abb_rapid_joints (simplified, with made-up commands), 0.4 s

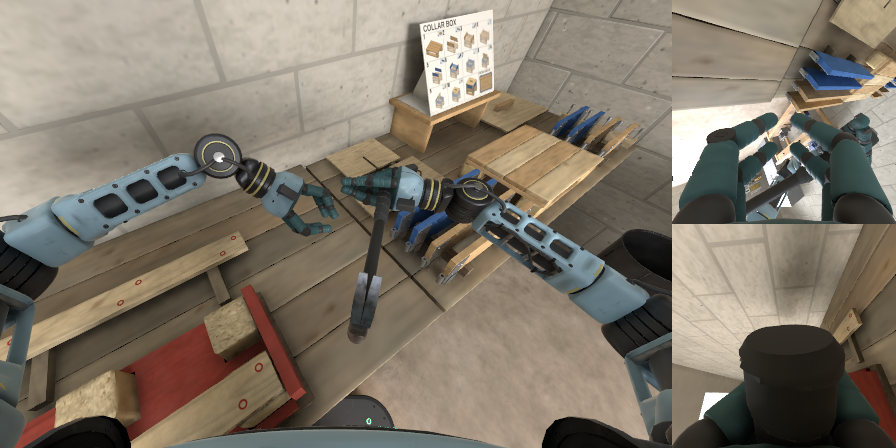R joints 41 50 -51 104 -36 34 -78, 512 -35 264, 25 97 0, -6 2 -100, 0, tips 19 20 129, 19 29 141, -19 7 138, -19 -11 140. L joints 72 48 -72 108 -71 60 12, 453 24 214, -2 -73 -68, 79 -43 44, 13, tips 18 15 131, 19 -14 131, -19 -15 131, -19 14 131. Torso joints 709. Base. Head 0 50. Camera 131 0 592, 63 0 -77, 0 -100 0
T_ROB_R: MoveAbsJ [41.2,50.1,-50.6,103.6,-35.6,34.4,-77.7], v10, fine, tool0;
T_ROB_R: g_MoveTo 0.0;
T_ROB_R: Set_thumb [18.5,20.0,128.8];
T_ROB_R: Set_index [18.6,28.8,141.3];
T_ROB_R: Set_middle [-18.6,7.1,138.4];
T_ROB_R: Set_ring [-18.6,-10.8,139.7];
T_ROB_L: MoveAbsJ [71.7,48.4,-71.9,107.6,-71.2,59.5,11.8], v10, fine, tool0;
T_ROB_L: g_MoveTo 12.6;
T_ROB_L: Set_thumb [18.3,14.6,131.1];
T_ROB_L: Set_index [18.6,-14.2,130.9];
T_ROB_L: Set_middle [-18.6,-14.7,131.0];
T_ROB_L: Set_ring [-18.6,14.4,130.7];
Set_torso [709.5];
Set_base [0.0,0.0,0.0];
Set_head [0.1,50.4];

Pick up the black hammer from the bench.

T_ROB_R: MoveAbsJ [55.4,51.2,-51.7,90.9,-30.9,48.2,-58.4], v300, fine, tool0;
T_ROB_R: Set_thumb [17.7,54.1,93.8];
T_ROB_R: Set_index [18.6,-29.7,120.3];
T_ROB_R: Set_middle [-18.6,1.0,137.7];
T_ROB_R: Set_ring [-18.6,-10.6,139.7];
T_ROB_L: MoveAbsJ [81.1,35.6,-76.6,91.1,-72.6,72.6,26.8], v200, fine, tool0;
T_ROB_L: g_MoveTo 13.0;
T_ROB_L: Set_thumb [18.3,14.9,131.0];
T_ROB_L: Set_index [18.6,-14.1,131.0];
T_ROB_L: Set_middle [-18.6,-15.5,130.7];
T_ROB_L: Set_ring [-18.6,14.8,130.8];
Set_base [-0.1,0.0,0.0];
Set_head [0.0,50.4];
